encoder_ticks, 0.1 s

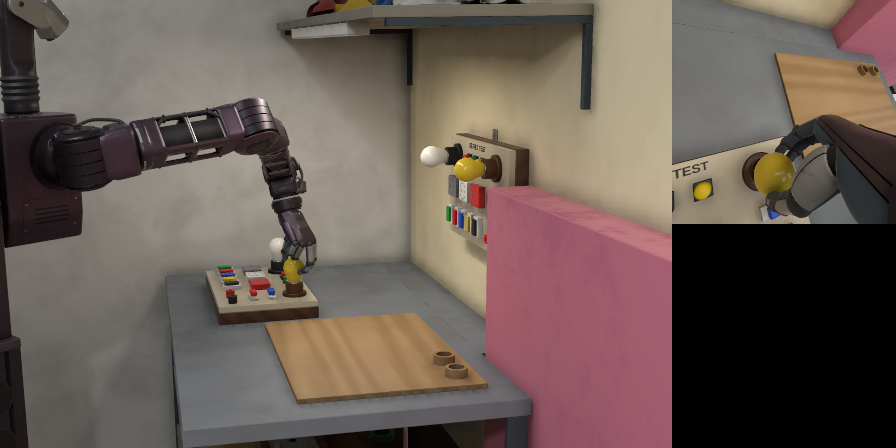R joints 100 22 -127 71 100 -72 133, 577 -134 108, -1 37 -93, 5 -93 -37, 36, tips 7 15 104, 21 64 105, 5 64 105, -8 36 47, -18 35 42. Torso joints 711. Base. Camera -818 -1567 564, 72 67 -18, 68 -73 -2
3190,2296,599,2860,3180,1234,3566,36,7,15,104,21,64,105,5,64,105,-8,36,47,-18,35,42,711,0,0,2048

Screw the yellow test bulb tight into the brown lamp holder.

3190,2291,600,2855,3183,1226,3563,35,6,14,104,21,65,105,5,65,105,-9,35,47,-18,35,42,710,0,0,2048
